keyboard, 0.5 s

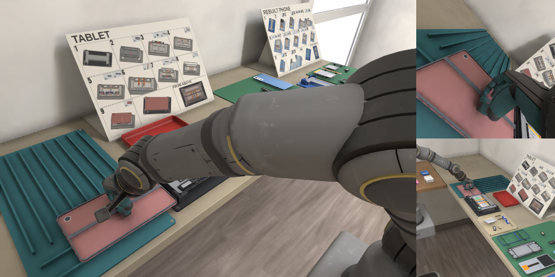R -163 442 371, -1 100 0, -69 -1 72, 0, tips 15 30 89, 16 45 90, 6 37 58. Base. Camera 1303, 2 57 82, 100 -4 0

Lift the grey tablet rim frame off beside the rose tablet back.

> z3 thumb -1 -8 2 index 1 4 -1
